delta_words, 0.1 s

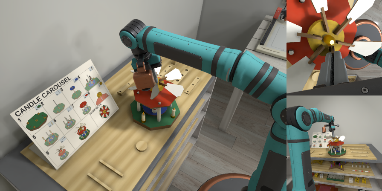R 51 599 708, 37 93 -4, 93 -37 -4, 3. Base. Camera 834, 0 70 72, 100 0 0

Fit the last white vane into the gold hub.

R left 3 down 3 near 2 tipaway 1 cw 1 close 3 B500500500
